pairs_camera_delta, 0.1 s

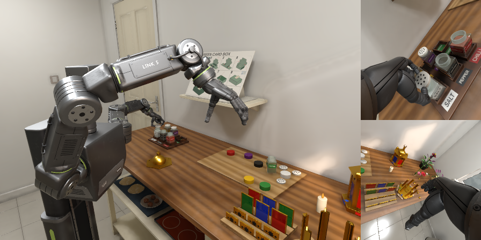R 124 -1 652, 5 96 29, 97 2 -23, 81, tips 13 -10 103, 18 89 104, 3 90 105, -11 90 102, -24 88 86. L -163 48 1715, 5 96 28, -95 14 -29, 22, tips 13 -15 90, 14 -63 91, 5 -37 56, -9 -34 50, -18 -34 45. Base. Camera 1491, -5 -96 -29

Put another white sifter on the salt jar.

R: position x=+0 y=+0 z=+0 | L: position x=-2 y=+4 z=+4 rotation rx=+0.3 ry=-0.4 rz=+0.2 grip=-15 thumb thumb_x=+0 thumb_y=-2 thumb_z=+0 index index_x=+1 index_y=+4 index_z=-1 middle middle_x=+0 middle_y=+0 middle_z=+0 ring ring_x=+0 ring_y=+0 ring_z=+0 little little_x=+0 little_y=+0 little_z=+0 | base forward=+0 left=+0 turn_left=+0.0
